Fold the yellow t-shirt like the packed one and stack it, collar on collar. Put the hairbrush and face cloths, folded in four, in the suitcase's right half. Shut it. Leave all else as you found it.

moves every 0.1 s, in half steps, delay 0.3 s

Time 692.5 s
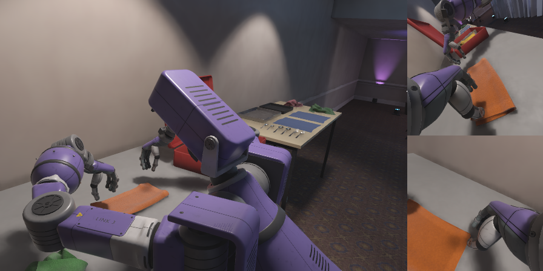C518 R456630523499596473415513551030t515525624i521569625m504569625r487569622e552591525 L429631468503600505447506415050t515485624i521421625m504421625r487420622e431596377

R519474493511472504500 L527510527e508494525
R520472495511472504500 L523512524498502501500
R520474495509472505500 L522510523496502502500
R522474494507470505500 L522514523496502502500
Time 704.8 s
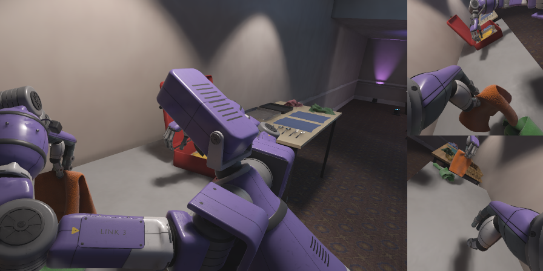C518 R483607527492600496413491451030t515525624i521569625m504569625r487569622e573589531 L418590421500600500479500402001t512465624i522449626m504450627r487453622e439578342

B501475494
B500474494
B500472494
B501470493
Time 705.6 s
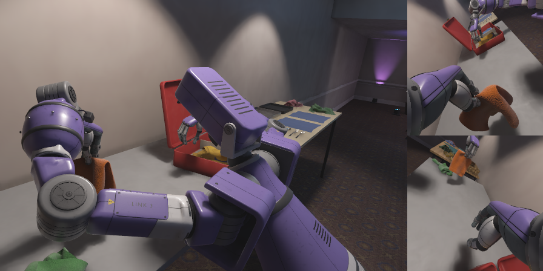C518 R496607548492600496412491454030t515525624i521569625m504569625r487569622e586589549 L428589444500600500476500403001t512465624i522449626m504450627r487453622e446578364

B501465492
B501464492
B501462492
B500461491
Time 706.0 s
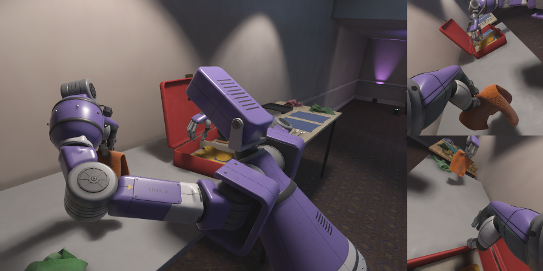C518 R506607562492600496411491456030t515525624i521569625m504569625r487569622e595589561 L435589460500600500474500403001t513465624i522449626m504450627r487453622e451578380

B500461491
B500461491
B501459491
B501459490
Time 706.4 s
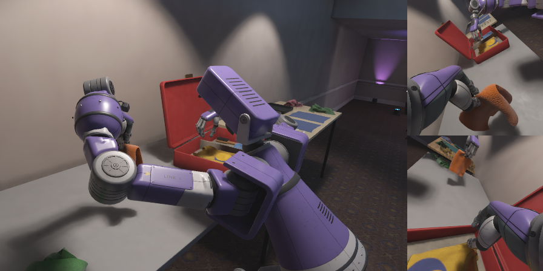C518 R516607578492600497410491458030t515525624i521569625m504569625r487569622e606589574 L443590477500600500472500404001t513465624i522449626m504450627r487453622e457578397

B501458490
B500458491
B500458491
B501458490
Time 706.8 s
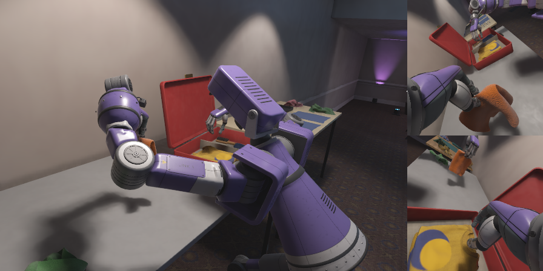C518 R528607594492600497408491461030t515525624i521569625m504569625r487569622e618589588 L452590496500600500469500405001t513465624i522449626m504450627r487453622e464578414

B501458490
B501458491
B500459491
B500458490
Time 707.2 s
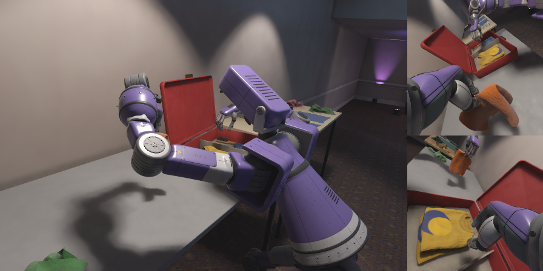C518 R541607611492600497407491463030t515525624i521569625m504569625r487569622e630589602 L462589514500600500466500406001t513465624i522449626m504450627r487453622e472578433

B500458490
B501458491
B501459491
B501459491
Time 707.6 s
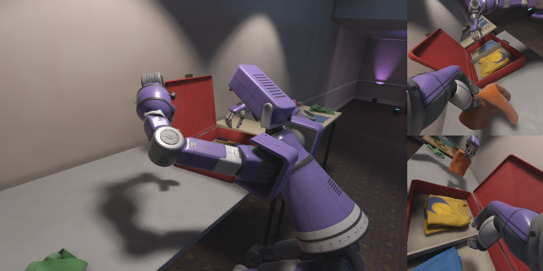C518 R554607627492600497406491466030t515525624i521569625m504569625r487569622e644589616 L473590533500600500464500407001t513465624i522449626m504450627r487453622e480578451

B500460491
B500461491
B501461491
B501463491
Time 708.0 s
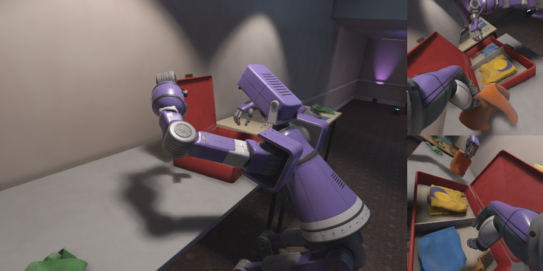C518 R568607643492600498405491469030t515525624i521569625m504569625r487569622e657589630 L484590551500600500461500408001t513465624i522449626m504450627r487453622e489578469

B501464492
B500465492
B500465492
B500466492
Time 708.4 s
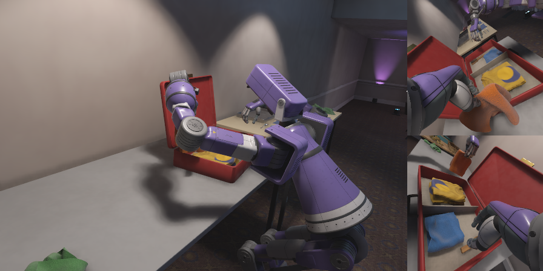C518 R581607657491600498405491471030t515525624i521569625m504569625r487569622e670589642 L495590568500600500459500409001t513465624i522449626m504450627r487453622e498578486

B501467493
B501469493
B501471493
B500472494
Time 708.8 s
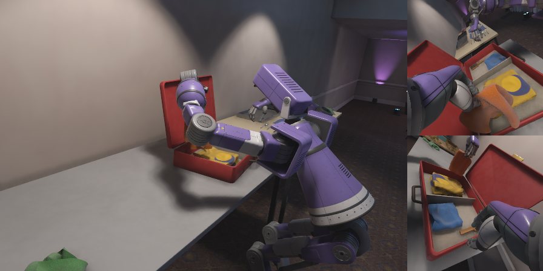C518 R594607670491600498404491473030t515525624i521569625m504569625r487569622e681589652 L505589582500600500457500410001t513465624i522449626m504450627r487453622e506578500

B500473494
B500475494
B501477495
B501478496
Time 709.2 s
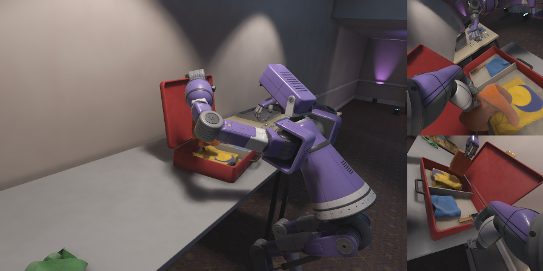C518 R604607680491600498404491475030t515525624i521569625m504569625r487569622e692589661 L514590595500600500455500411001t513465624i522449626m504450627r487453622e513578513

B500479496
B500482495
B500483496
B500485497
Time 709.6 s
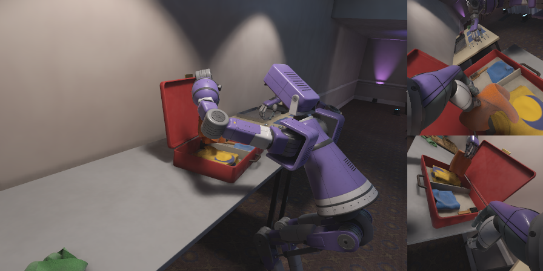C518 R612607689491600498403491477030t515525624i521569625m504569625r487569622e700589668 L521590604500600500454500411001t513465624i522449626m504450627r487453622e519578522

B500487497
B501489497
B501490498
B500492498
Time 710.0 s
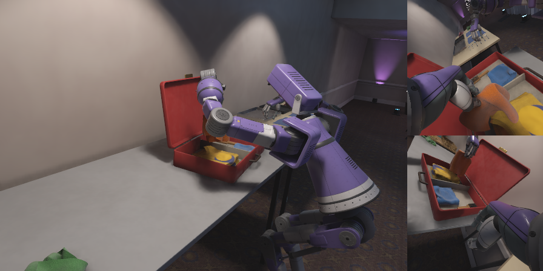C518 R619607695491600498403491478030t515525624i521569625m504569625r487569622e706589673 L527590611500600500453500412001t513465624i522449626m504450627r487453622e524578529

B500494498
B500496499
hold
hold
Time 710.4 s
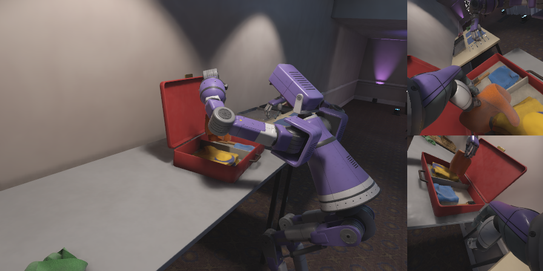C518 R623607698491600498403491479030t515525624i521569625m504569625r487569622e710589676 L530590616500600500452500412001t513465624i522449626m504450627r487453622e526578534

hold
hold
hold
hold
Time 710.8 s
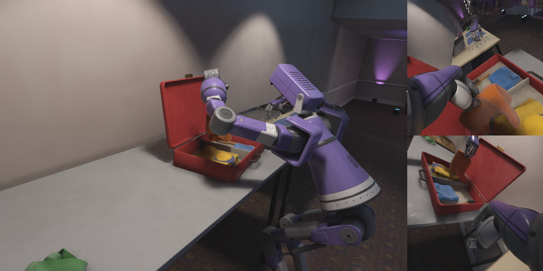C518 R624607699491600498403491479030t515525624i521569625m504569625r487569622e710589676 L530590617500600500452500412001t513465624i522449626m504450627r487453622e527578535

hold
hold
hold
hold
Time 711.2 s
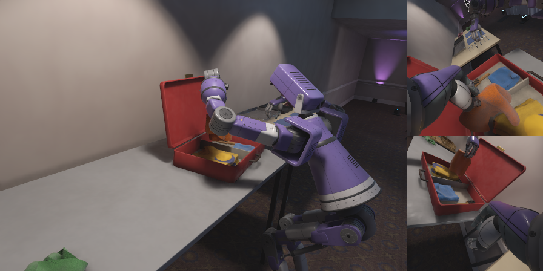C518 R624607699491600498403491479030t515525624i521569625m504569625r487569622e710589676 L530590616500600500452500412001t513465624i522449626m504450627r487453622e527578534

hold
hold
hold
L491502504
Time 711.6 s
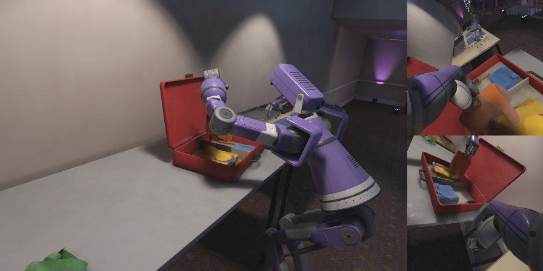C518 R624607699491600498403491479030t515525624i521569625m504569625r487569622e710589676 L530590616500600500452500412001t513465624i522449626m504450627r487453622e527578534

L481504511
L471510519498500501500
L467518523496502502500
L472526525495502503500
L478534524491502504500
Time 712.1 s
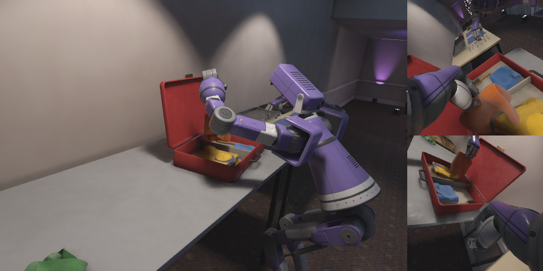C518 R624607699491600498403491479030t515525624i521569625m504569625r487569622e710589676 L528590618500600500452500412001t513465624i522449626m504450627r487453622e527578536

L488538526487502506500
L500540527487502509500
L509540527485504510500
L514538529483504511500
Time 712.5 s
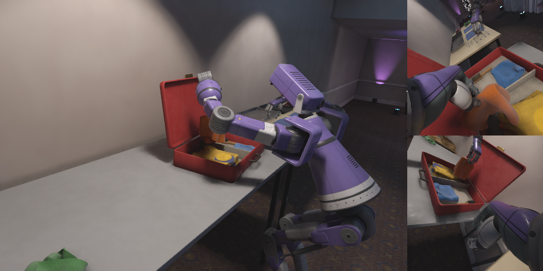C518 R624607699491600498403491479030t515525624i521569625m504569625r487569622e710589676 L522596623497600495451494413001t513466624i522449626m504450627r487453622e527579542

L519536533481502511500e507490546
L521532534479502512500e510488548
L524528535482502513500e514488551
L525528537482504513500
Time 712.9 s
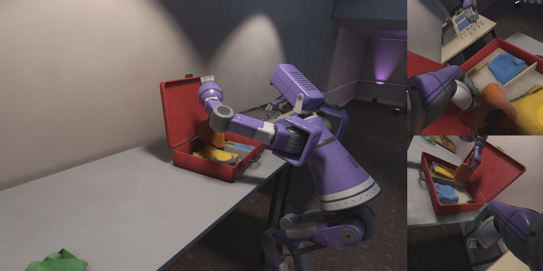C518 R624607699491600498403491479030t515525624i521569625m504569625r487569622e710589676 L524605629490598483450480416001t513466624i522449626m504450626r487453622e527579550

L522526536483502511500
L522530536483500511500
L523532533485500510500
L523532533487500509500
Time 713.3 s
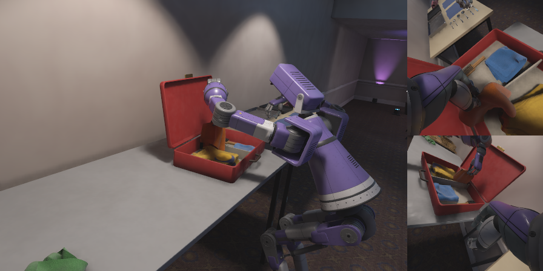C518 R624607699491600498403491479030t515525624i521569625m504569625r487569622e710589676 L528611636481594470451465421001t513466624i522449626m504450626r487453622e530577561

L521530534488500508500
L521530534488500508500
L523532533488500508500
L522532531490500507500
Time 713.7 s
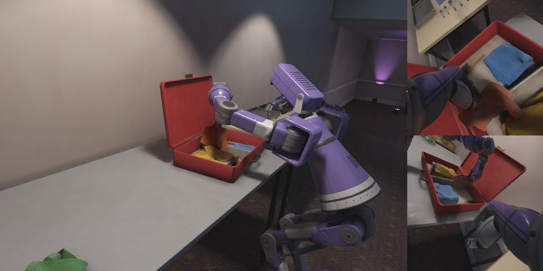C518 R624607699491600498403491479030t515525624i521569625m504569625r487569622e710589676 L533617642475588460454453425001t513466624i522450626m504451626r487453622e535578573

L519530531491500504500
L515528526493502504500
L512522521495502504500
L509516513497500504500
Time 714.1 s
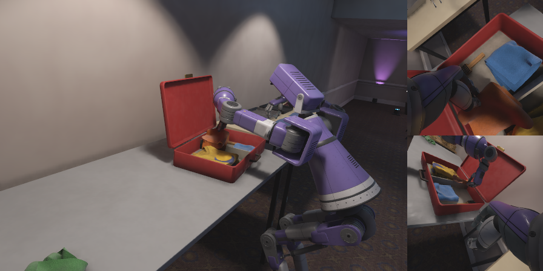C518 R624607699491600498403491479030t515525624i521569625m504569625r487569622e710589676 L537624649471583453456445429001t513466624i522450626m504451626r487453622e540579583

L504508507
hold
hold
hold
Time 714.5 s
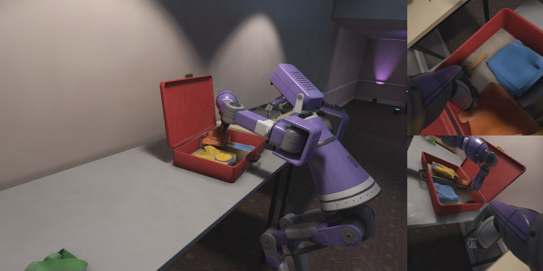C518 R624607699491600498403491479030t515525624i521569625m504569625r487569622e710589676 L540628653469581450457441431001t513466624i522450626m504451626r487453622e544581589

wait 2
L504506503e502496499
L504512505
L506520508502500499500
L507524510
L507526510504500498500
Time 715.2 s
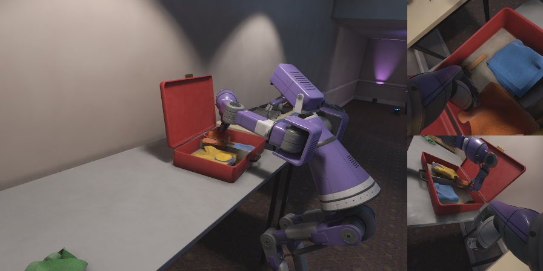C518 R624607699491600498403491479030t515525624i521569625m504569625r487569622e710589676 L540628653469581451457442431001t513466624i522450626m504451626r487453622e545581589

L505524511505500497500
L506522513508500494500
L510518515508500494500
L511510519511500495500
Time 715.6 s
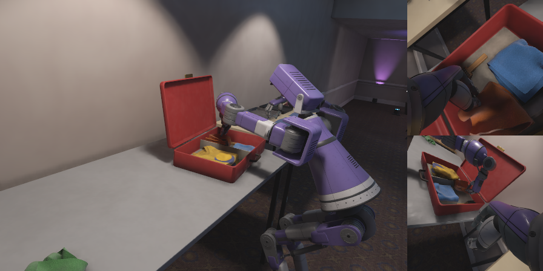C518 R624607699491600498403491479030t515525624i521569625m504569625r487569622e710589676 L541633655470582452457443430001t513466624i522450626m504451626r487453622e545584590

L513504522513500494500
L513500522512500492500
L512496521512500492500
L509494513509500496500
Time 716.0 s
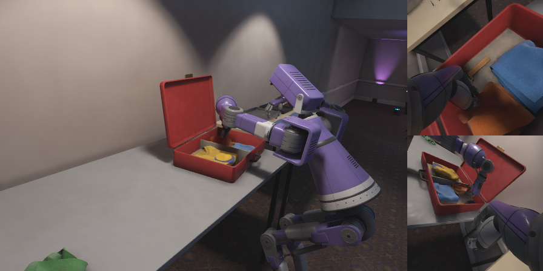C518 R624607699491600498403491479030t515525624i521569625m504569625r487569622e710589676 L543637658473586457454449427001t513466624i522449626m504450626r487453622e545587590

L506494508507500496500
hold
L501500502m502517490
hold
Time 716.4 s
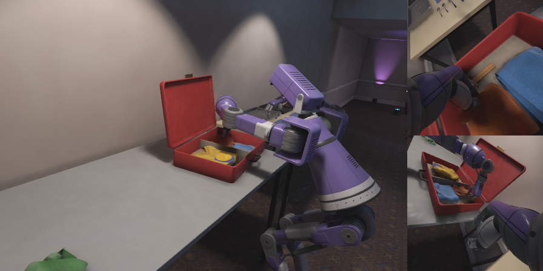C518 R624607699491600498403491479030t515525624i521569625m504569625r487569622e710589676 L546636663477591464452458423001t513465624i522449626m504450627r487453622e544588590

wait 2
L500498500503500496500t508454474
L500498500505500496500t507461481i497522489m501511493r500496500
L499498498507500496500t503485494i499502497m500494498r500488501
L499498498507500496500t502509500i499484500m501484500r499480500
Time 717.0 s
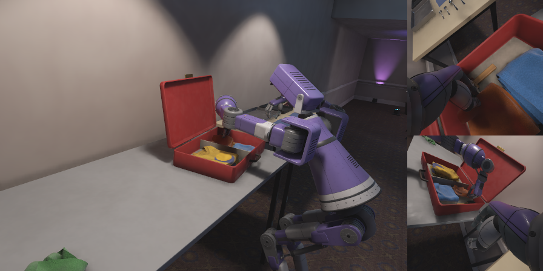C518 R624607699491600498403491479030t515525624i521569625m504569625r487569622e710589676 L546636663478591466452459422001t513465624i522449626m503450627r487453622e544588590

L497498499508500494500t502514500i499481499m502481499r499483501
L499500498506500495500t502517501i499483498m502483499r501491499
L499500498507500496500t501509500i500491499m501492499r501493499
L500498500509500496500t500502500i500498500m501498500r501496499e488498486
